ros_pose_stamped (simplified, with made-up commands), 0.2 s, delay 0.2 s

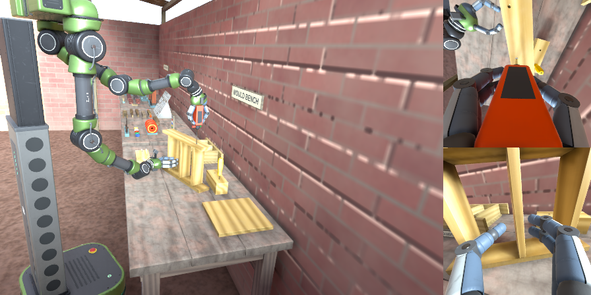R 546 -156 134, 99 -13 1, -13 -99 0, 36, tips 0 -27 145, 12 26 146, -12 26 147. L 600 -294 394, 1 -1 -100, 97 -24 1, 35, tips 0 26 144, 12 -27 146, -12 -26 146. Base. Camera -316 -1448 745, 66 69 -31, 74 -67 8
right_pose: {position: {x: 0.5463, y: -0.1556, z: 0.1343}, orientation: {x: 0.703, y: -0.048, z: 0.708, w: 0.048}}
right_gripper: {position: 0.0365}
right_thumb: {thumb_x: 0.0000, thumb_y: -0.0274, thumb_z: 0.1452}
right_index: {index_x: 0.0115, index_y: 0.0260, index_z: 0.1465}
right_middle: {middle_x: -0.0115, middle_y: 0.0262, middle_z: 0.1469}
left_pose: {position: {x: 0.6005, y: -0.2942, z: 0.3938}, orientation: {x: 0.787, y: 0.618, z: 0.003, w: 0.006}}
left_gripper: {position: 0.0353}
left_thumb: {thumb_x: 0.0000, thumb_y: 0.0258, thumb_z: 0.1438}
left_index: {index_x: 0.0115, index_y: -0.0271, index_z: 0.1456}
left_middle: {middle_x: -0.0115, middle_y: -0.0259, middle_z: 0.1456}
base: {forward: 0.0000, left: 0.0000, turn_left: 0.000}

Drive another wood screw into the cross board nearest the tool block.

right_pose: {position: {x: 0.5491, y: -0.1572, z: 0.1321}, orientation: {x: 0.704, y: -0.048, z: 0.707, w: 0.047}}
right_thumb: {thumb_x: 0.0000, thumb_y: -0.0275, thumb_z: 0.1451}
right_index: {index_x: 0.0115, index_y: 0.0261, index_z: 0.1462}
right_middle: {middle_x: -0.0115, middle_y: 0.0264, middle_z: 0.1469}
left_pose: {position: {x: 0.6011, y: -0.2919, z: 0.4115}, orientation: {x: 0.793, y: 0.609, z: 0.001, w: 0.002}}
left_gripper: {position: 0.0205}
left_thumb: {thumb_x: 0.0000, thumb_y: -0.0060, thumb_z: 0.1297}
left_index: {index_x: 0.0115, index_y: 0.0003, index_z: 0.1365}
left_middle: {middle_x: -0.0115, middle_y: 0.0004, middle_z: 0.1366}
